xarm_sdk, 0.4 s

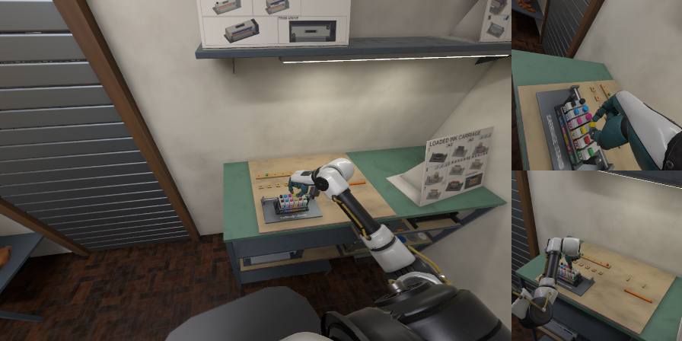R 450 -326 106, 4 2 -100, 88 48 4, 3, tips 14 36 123, 16 62 126, 7 45 63, -10 43 56, -22 41 51. Base. Camera 75 -31 665, 69 -22 -69, -31 -95 0
arm.set_servo_cartesian([449.7, -326.4, 105.8, 177.6, 0.0, 118.8])
arm.set_gripper_position(24)
arm.move_thumb(13.9, 35.7, 123.1)
arm.move_index(16.5, 61.8, 125.7)
arm.move_middle(6.7, 45.1, 63.1)
arm.move_ring(-10.2, 42.5, 56.2)
arm.move_little(-21.8, 41.4, 51.1)
base.move(0.0, 0.0, 0.0)

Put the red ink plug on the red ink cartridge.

arm.set_servo_cartesian([507.0, -369.0, 123.2, 177.5, -0.1, 106.2])
arm.set_gripper_position(46)
arm.move_thumb(14.4, 33.1, 124.1)
arm.move_index(15.6, 61.9, 125.5)
arm.move_middle(6.8, 45.6, 67.8)
arm.move_ring(-10.2, 41.5, 60.2)
arm.move_little(-20.8, 38.7, 55.2)
